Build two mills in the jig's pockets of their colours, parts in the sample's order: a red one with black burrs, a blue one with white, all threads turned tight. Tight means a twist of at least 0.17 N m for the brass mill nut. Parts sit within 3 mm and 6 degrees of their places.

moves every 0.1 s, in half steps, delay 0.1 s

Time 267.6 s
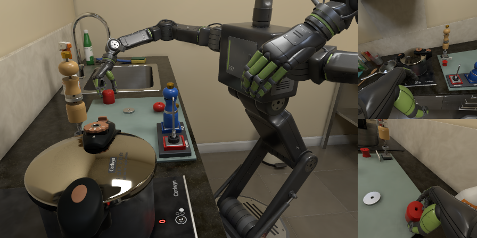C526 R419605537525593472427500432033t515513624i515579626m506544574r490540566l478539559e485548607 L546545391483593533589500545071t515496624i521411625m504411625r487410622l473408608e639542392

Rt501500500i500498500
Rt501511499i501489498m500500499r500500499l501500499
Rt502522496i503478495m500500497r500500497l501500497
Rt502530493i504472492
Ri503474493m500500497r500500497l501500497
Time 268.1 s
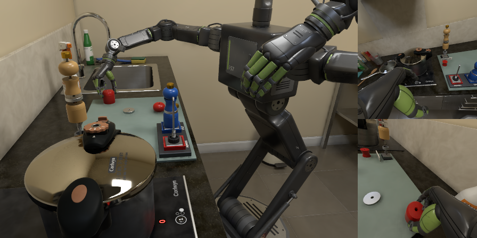C526 R419605537525593472427500432031t515514624i515576625m506544573r490540565l479539558e485548607 L546545391483593533589500545071t515496624i521411625m504411625r487410622l473408608e639542392

R503488499t502530493i503471493m500500497r500500497
R503470499m500500497r500500497l501501498
R509456487i503471492m500500497r500500497l500500498
R524450467500498500500e499478497
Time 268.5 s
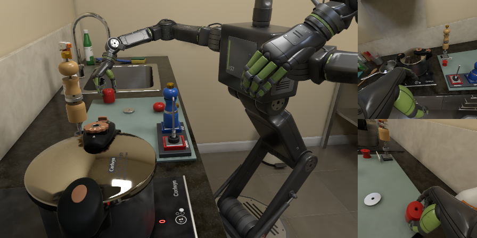C526 R419602537525593472427500432030t515516624i516577626m506544569r490540561l479539555e485548608 L546545391483593533589500545071t515496624i521411625m504411625r487410622l473408608e639542392

R539450446500492500500m500500497r500501497l500500498
R550454431502486501500
R557460421502482501500t503530493m500500497l500501499
R557464417500480500500m500501498r499501499l500501499
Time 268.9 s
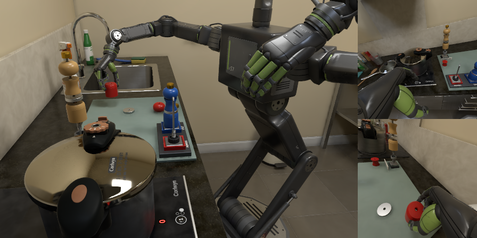C526 R427592526527593474431500428030t515515624i515576626m507544565r490541558l479540552e485543606 L546545391483593533589500545071t515496624i521411625m504411625r487410622l473408608e639543392

R557466417500478500500e477476466
R559466418500476500500
R559464418500476500500m500500499r500501499l500501499
R558466420500478500500
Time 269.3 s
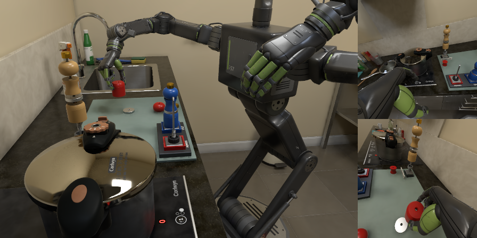C526 R441583505531593480446500416030t515515624i515576626m506545563r490542557l478541551e478538596 L546545390483593533589500545071t515496624i521411625m504411625r487410622l473408608e639542392

R559464418497478501500e476476447
R558466420497478501500e477472441
R558466420500478500500
R558466420500478500500
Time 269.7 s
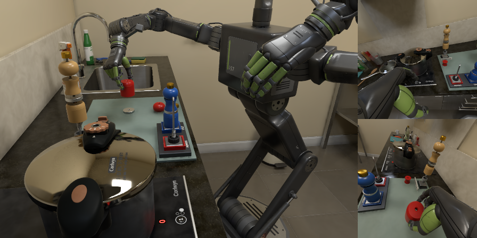C526 R454576486533593486461500408030t515515624i515576626m507545562r490542556l478542551e473532583 L546545390483593533589500545071t515496624i521411625m504411625r487410622l473408608e639542392

R556466419500478500500
R556466419500478500500e487476421
R559466418499478502500e492474417
R558464420499478502500e495480414
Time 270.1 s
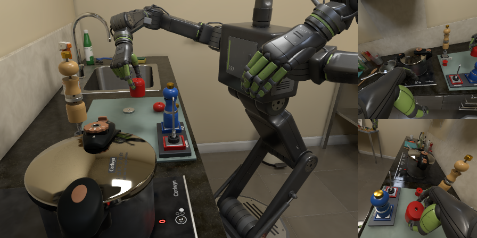C526 R466569467535593492478500402030t515515624i515576626m507545562r490542556l478542551e470527566 L546545390483593533589500545071t515496624i521411625m504411625r487410622l473408608e639542392

R558464420500478500500e501482412
R557466421500480500500e506484411
R553468429497486501500t504530493r500501500e510484420
R547472436497492501500
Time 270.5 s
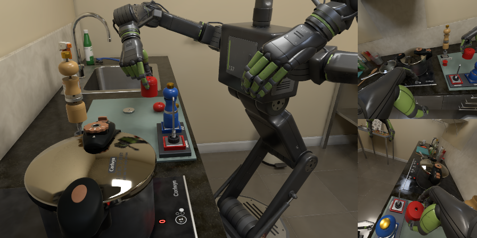C526 R477562451536593498492500400030t515515624i515576626m507545562r490542556l478542551e470524551 L546545390483593533589500545071t515496624i521411625m504411625r487410622l473408608e639542392

R537478451
R526484468
R513490484
hold
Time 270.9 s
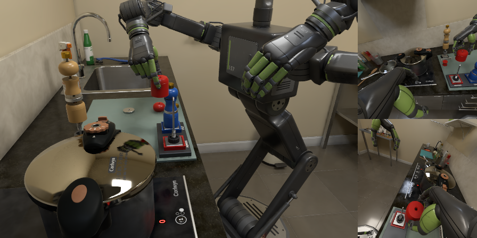C526 R486558439535594498496500400030t516515624i515576625m507545562r490543556l478542551e473522538 L546545390483593533589500545071t515496624i521411625m504411625r487410622l473408608e639542392

R501496503
hold
hold
hold
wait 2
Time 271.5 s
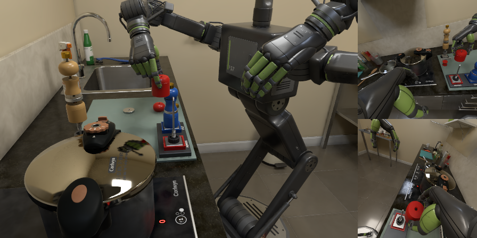C526 R486557438535593498496499400030t516515624i515576625m507545562r490543556l478542551e473522538 L546545390483593533589500545071t515496624i521411625m504411625r487410622l473408608e639542392

hold
hold
R501498507
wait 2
R501498503
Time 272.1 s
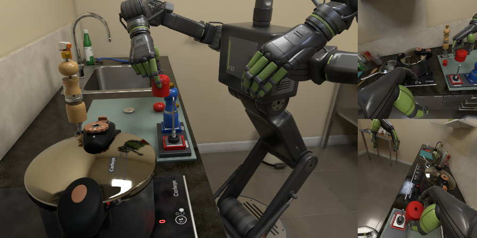C526 R486557439535593498496499400030t516515624i515576625m507545562r490543556l478542551e473522539 L546545390483593533589500545071t515496624i521411625m504411625r487410622l473408608e639542392

hold
R504498502
R517498502
R531498501
R535500498
R530500498e508486493
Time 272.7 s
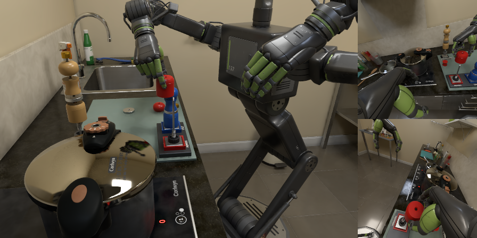C526 R490557438536593498496499400030t516515624i515576625m507545562r490543556l478542551e473521538 L546545390483593533589500545071t515496624i521411625m504411625r487410622l473408608e639542392

R523498499
R518498500
R510500503500500500500
R503504504
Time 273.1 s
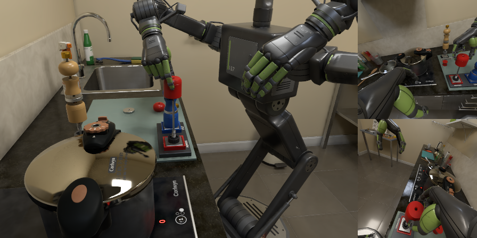C526 R495558437535593498496500400030t516515624i515576625m507545562r490543556l478542551e474519537 L546545390483593533589500545071t515496624i521411625m504411625r487410622l473408608e639542392

R500514504
R500528504
R501534503
R501534503
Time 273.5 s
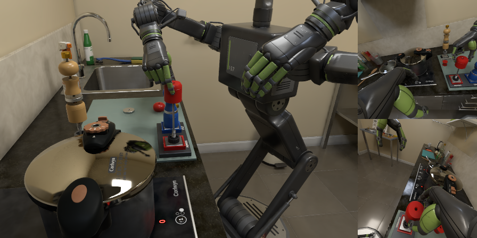C526 R495564437535593498496500400030t516515624i515576625m507545562r490543556l478542551e473521537 L546545390483593533589500545071t515496624i521411625m504411625r487410622l473408608e639542392

R503526504
R503520504
R501516503
R501514503
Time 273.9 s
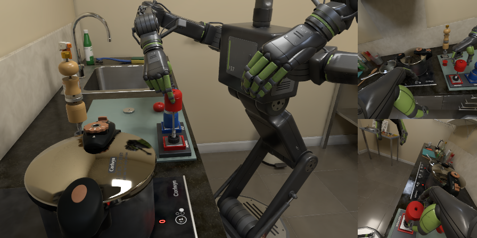C526 R495569437536593498496500400030t516515624i515576625m507545562r490543556l478542551e472524537 L546545390483593533589500545071t515496624i521411625m504411625r487410622l473408608e639542392

R501514503e501498498
R500516504e499502497
R503526504e496512498
R503542504e495520493
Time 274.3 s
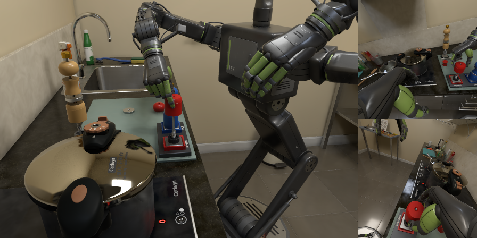C526 R495574437535593498496500400030t516515624i515576625m507545562r490543556l478542551e472525537 L546545390483593533589500545071t515496624i521411625m504411625r487410622l473408608e639542392

R501560503e493528492
R501572503e492536489
R501574503e493536492
R501564503e495532493
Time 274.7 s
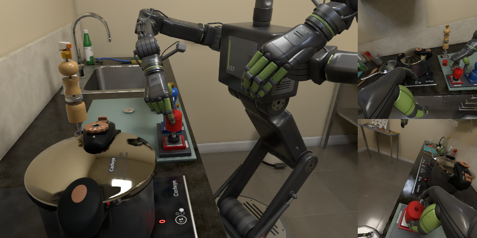C526 R495589437535593499496500400030t516515624i515576625m507545562r490543556l478542551e470532536 L546545390483593533589500545071t515496624i521411625m504411625r487410622l473408608e639542392

R501546503e497522492
R501528503500498500500e499514493
R501510503
R501502503
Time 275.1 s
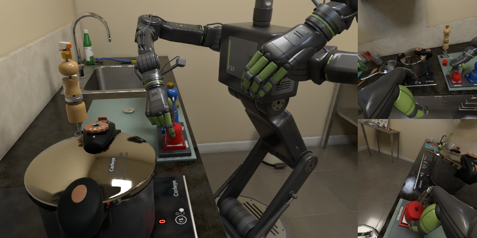C526 R495597437536593499496500400030t516515624i515576625m507545562r490543556l478542551e470536535 L546545390483593533589500545071t515496624i521411625m504411625r487410622l473408608e639542392

hold
Rt501530492
Rt500525495i502476494
Rt501524496i502479497m500500501
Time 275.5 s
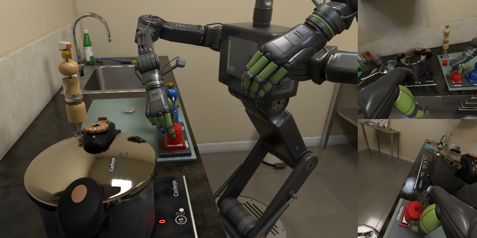C526 R495597437535593499496500400030t515515624i515576625m507545562r490543556l478542551e470536535 L546545390483593533589500545071t515496624i521411625m504411625r487410622l473408608e639542392

Rt500508501i500497502m500499504r500499501l500500501
Rt500490502i500515501m500498507r500498503l500500502
Rt500474499i500523499m500498508r500498507l500499503
Rt500477498i500525496m500500507r500499505l501499504
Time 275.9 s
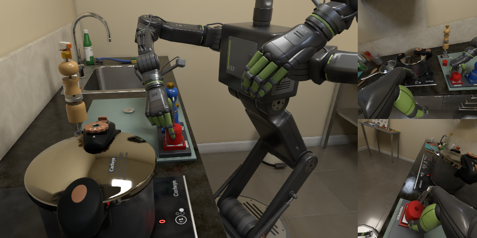C526 R495597437535593499496500400047t515505626i515591627m507543569r490541560l478541553e470536535 L546545390483593533589500545071t515496624i521411625m504411625r487410622l473408608e639542392

Rt500483497m500501505l501498506
Rr500500502
Rr500500502
Rr500500502l500500502
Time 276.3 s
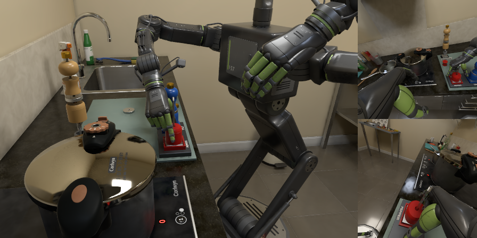C526 R495597437535593499496500400070t515488623i515602625m507544574r490541563l479539558e470536535 L546545390483593533589500545071t515496624i521411625m504411625r487410622l473408608e639542392

R498492504t500511501i500492500r500499502
R492474503t500516501i500488501
R478458502t500514498i500489499
R455452504500502500500t500511492i500490490
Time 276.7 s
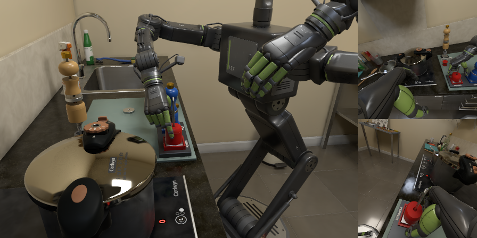C526 R493593437536593499496500400052t515501624i515592626m507544574r490540566l478539560e470535535 L546545390483593533589500545071t515496624i521411625m504411625r487410622l473408608e639542392

R437456508500506500500t500507491i500490485
R431474516498510499500t500503495i500497493
R431492529498514499500t500504492i500498494e493500530
R433506555500518500500t500504498i500498500l500500499
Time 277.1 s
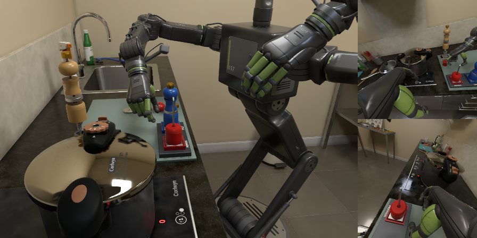C526 R478587440536593496489500401037t515511615i515582614m507544574r490540566l479539560e468535541 L546545390483593533589500545071t515496624i521411625m504411625r487410622l473408608e639542392

R439514579500522500500t500500499i500500499l501500500
R451522589500524500500t500501499i500499500
R457526595500524500500t500506497i501495498m500500498r500501499l500500499e500498590
R463526596498522499500t500500498i500500498m500500499r500500499l500500499e506500591
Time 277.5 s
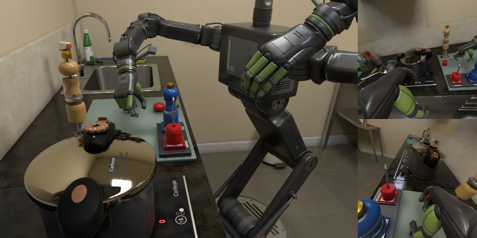C526 R465592459534593489472499404032t515514612i515579612m507544574r490540566l479539559e467535560 L546545391483593533589500545071t515496624i521411625m504411625r487410622l473408608e640542393

R463526596501522498500t500501500i500500499r500501500e512502590
R463526596501522498500t500498498i500503499m500500501r500500501l500500501e516506585
R464526594500522500500t500499498e521510585
R465528597500524500500i500501500e525510581
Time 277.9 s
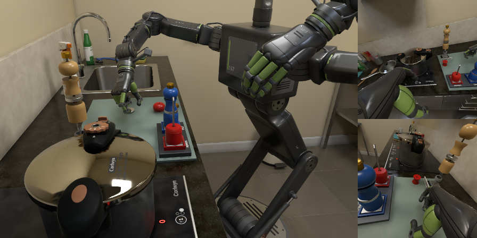C526 R458597477533593484458500409032t515514610i515580610m507544574r490540566l479539559e470536575 L546545390483593533589500545071t515496624i521411625m504411625r487410622l473408608e640542392

R465528597500522500500
R464526594501520498500
R466526591501518498500
R470524579500512500500
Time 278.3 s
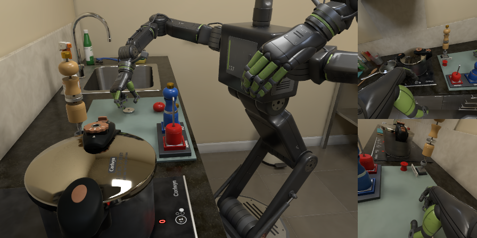C526 R449604500530593478441500419033t515514609i515580611m507544574r490540566l479539560e478541597 L546545390483593533589500545071t515496624i521411625m504411625r487410622l473408608e639542392

R476518564
R483512545
R491506527
R496502512500500500500
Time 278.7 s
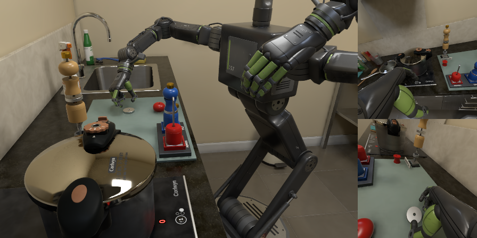C526 R445608511530593477440500420033t515513609i515580611m507544574r490540566l479539560e482545603 L546545391483593533589500545071t515496624i521411625m504411625r487410622l473408608e639542392

hold
hold
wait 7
R501498498
hold
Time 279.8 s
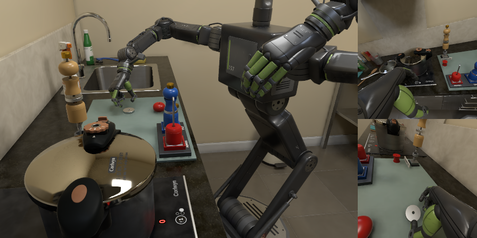C526 R445608511530593477440500420033t515513609i515580611m507544574r490540566l479539560e482545603 L546545391483593533589500545071t515496624i521411625m504411625r487410622l473408608e639542392

hold
R507514499e497498496
R511532497e495500493
R511532497
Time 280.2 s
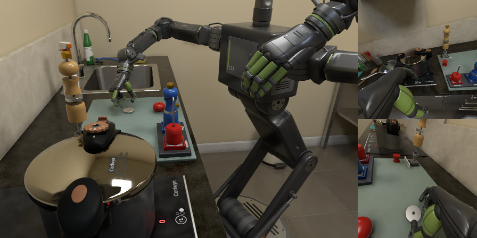C526 R446610510530593477440500420033t515513609i515580611m507544574r490540566l479539560e481545602 L546545390483593533589500545071t515496624i521411625m504411625r487410622l473408608e640542392

R508522497
R504512500
hold
hold
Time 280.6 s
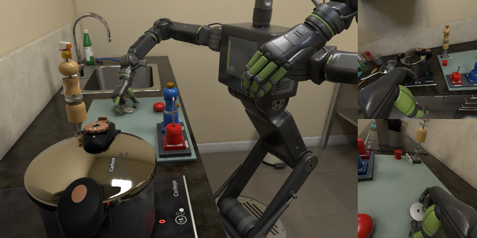C526 R447615510530593477440500420033t515513609i515580611m507544574r490540566l479539560e481546602 L546545390483593533589500545071t515496624i521411625m504411625r487410622l473408608e639542392

hold
hold
R499498502
R498498504
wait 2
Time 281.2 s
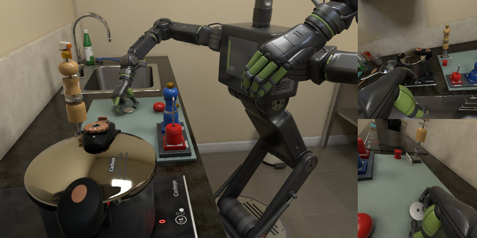C526 R446615510530593477440500420033t515513609i515580611m507544574r490540566l479539560e481546602 L546545390483593533589500545071t515496624i521411625m504411625r487410622l473408608e639542392

hold
Rt501505497i501495497
hold
Rt501505498
Rt501505500i501495500
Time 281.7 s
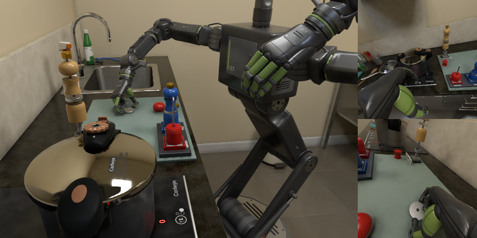C526 R446615510530593477440500420026t516519606i516575608m507544574r490540566l479539560e481546602 L546545390483593533589500545071t515496624i521411625m504411625r487410622l473408608e639542392

Ri501495500
Rt500499500i500499500
Rt499503498i500496498m500500499r500500499l500500499
Rt500508497i501492497m500500497r500500497l501500497
Rt500511497i501491496
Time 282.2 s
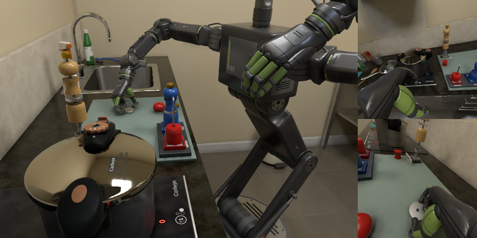C526 R446615510530593477440500420025t516519607i516574608m507544573r490540565l479539558e481546602 L546545390483593533589500545071t515496624i521411625m504411625r487410622l473408608e639542392

Rm500500497r500500497l501500497
R502488501t501511497i502489496m500500497r500500497
R503470499m500500497r500500497l500500498
R509454487m500500497r500500497l500500498
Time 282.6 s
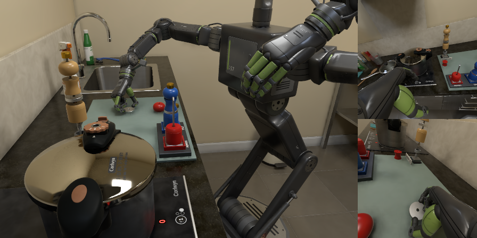C526 R447612510530593477440500420025t517519607i517574608m507544569r490540561l479539555e481545603 L546545390483593533589500545071t515496624i521411625m504411625r487410622l473408608e639542392

R520444465500496500500
R533442445500490500500t500511497m500500497r500501497l500501498
R542444429500486500500e476466456
R549448419500482500500m500500497l500501498e472462442
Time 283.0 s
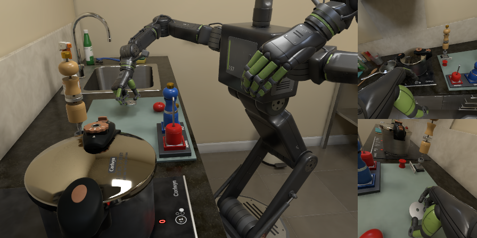C526 R452602501531593479444500417025t517519607i517574608m507544566r491541558l479540553e480542600 L546545391483593533589500545071t515496624i521411625m504411625r487410622l473408608e639542392

R549452419502480501500m500501498r499501499
R549454419500478500500
R550454418500478500500
R549454419500480500500r500501499l500501499e479474424
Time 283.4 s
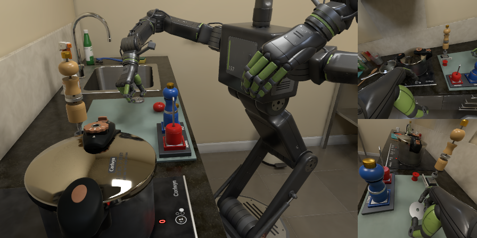C526 R464590479534593486460501408025t517519607i517574608m507545563r490542557l478541552e472534582 L546545390483593533589500545071t515496624i521411625m504411625r487410622l473408608e639542392

R549452419499480502500e484470422
R550452418499480502500e489474417
R550454418500480500500e493480415
R550454418498480499500e498480413
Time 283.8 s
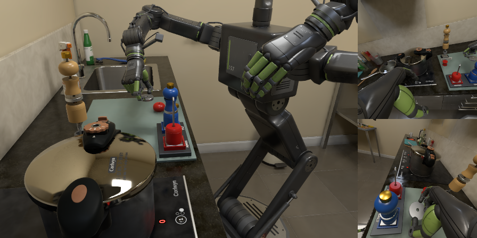C526 R475580461535593491475501403025t517519607i517574608m507545563r490542556l478542551e469528563 L546545390483593533589500545071t515496624i521411625m504411625r487410622l473408608e640542392

R550452418497480501500
R545456427499484502500
R541462435500490500500
R532470451
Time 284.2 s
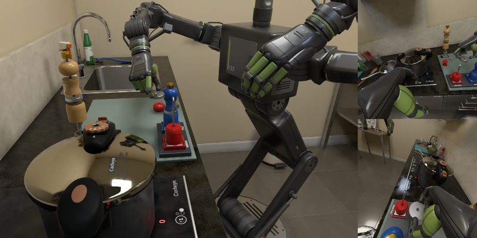C526 R484572445536593495486500401025t517519607i517574608m507545563r490542556l478542551e470525549 L546545390483593533589500545071t515496624i521411625m504411625r487410622l473408608e640542392

R521478468497498501500
R511486483
hold
hold
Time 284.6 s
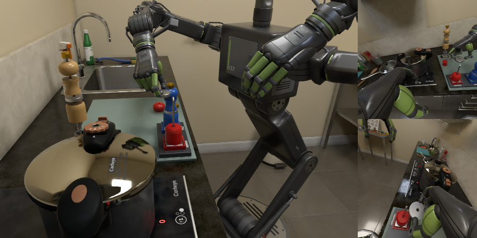C526 R488568438536593495488500401025t517519607i517574608m507545563r490542556l478542551e472523540 L546545390483593533589500545071t515496624i521411625m504411625r487410622l473408608e639542392

hold
hold
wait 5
R502498505
hold
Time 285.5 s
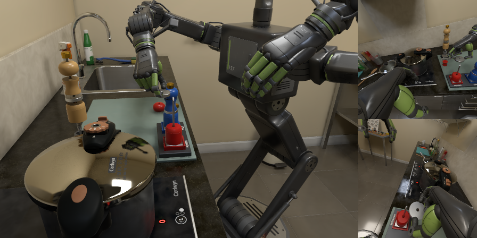C526 R488568438536593495488499401025t517519607i517574608m507545563r490542556l478542551e472523540 L546545390483593533589500545071t515496624i521411625m504411625r487410622l473408608e639542392

hold
hold
R515496501
R527498500e508482493
R531498501e509482491
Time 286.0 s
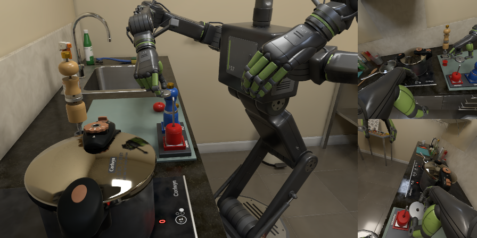C526 R490568438536593495488499401025t516519607i517574608m507545563r490542556l478542551e472522540 L546545390483593533589500545071t515496624i521411625m504411625r487410622l473408608e639542392

R529498501
R521498499501500498500
R515498501
R508500502
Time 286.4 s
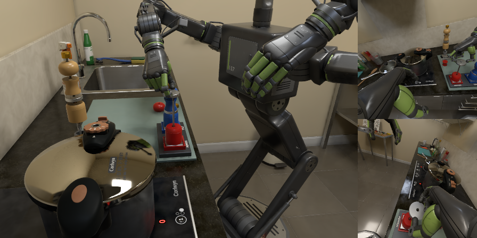C526 R496568438537593496488500401025t516519607i517574608m507545563r490542556l478542551e473520539 L547545390483593533589500545071t515496624i521411625m504411625r487410622l473408608e639542392

R503502504
R501506503
R501510503
R503512504
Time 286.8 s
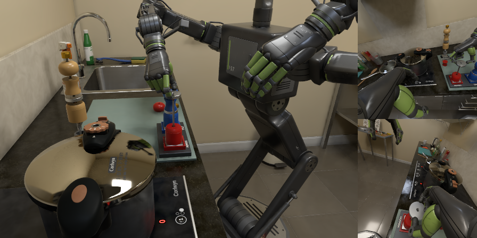C526 R496569437537593496488500401025t516519607i517574608m507545563r490542556l478542551e473521539 L546545390483593533589500545071t515496624i521411625m504411625r487410622l473408608e639542392

R500514504
R500524504t501511496i501489497m500500499r500501500
R500538504
R501554503e495518493
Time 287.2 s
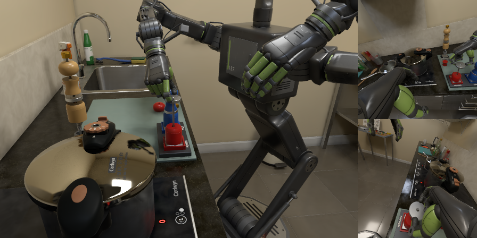C526 R496574437537593496488500401025t517520607i517575608m507545563r490543556l478542551e472524539 L546545390483593533589500545071t515496624i521411625m504411625r487410622l473408608e639542392

R501566503e495520488
R503564504
R503556504
R501540503
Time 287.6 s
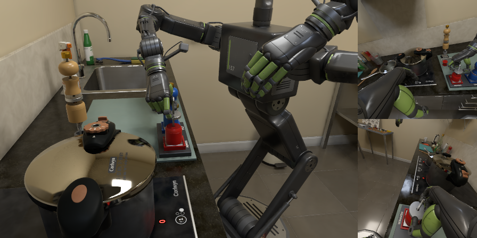C526 R496588437537593496488500401025t518520607i516575608m507545562r490543556l478542551e471529537 L546545390483593533589500545071t515496624i521411625m504411625r487410622l473408608e640542393

R501524503
R501510503
hold
hold
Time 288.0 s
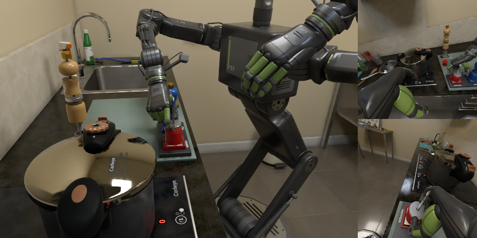C526 R496593437537593495487500401025t518520607i516575608m507545562r490543556l478542551e470531536 L546545390483593533589500545071t515496624i521411625m504411625r487410622l473408608e640542393

hold
Rt499509498i501490498
Rt501504506i500497508m500500502
Rt498493515i498514516m500499506r500499502l500500501
Rt498477516i497532513m500498508r500498506l500500503
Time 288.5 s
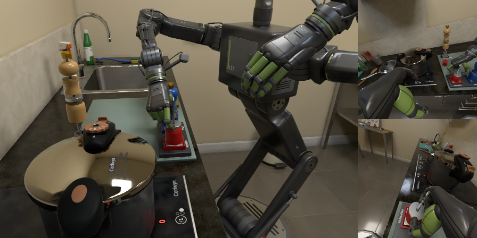C526 R496593437536593495487500401027t518519614i515579619m507544565r490543557l478542551e470531536 L546545390483593533589500545071t515496624i521411625m504411625r487410622l473408608e640542393

Rt492473509i500526505m500499508r500498508l501498506
Rt501477501m500500506l501498506
Rt501488499i501503500r500499504
Rr500500502l500499503
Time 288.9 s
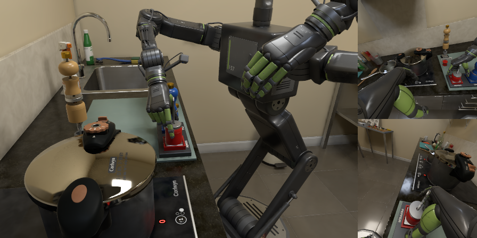C526 R496594437537593496487500401067t514491624i515604624m507543573r490541564l479540557e470531536 L546545390483593533589500545071t515496624i521411625m504411625r487410622l473408608e640542393

Ri500501500l500500502
Rl500500501
R498488504t500511501i500482502
R491474504t500516501
R478466502t500514501i500486501
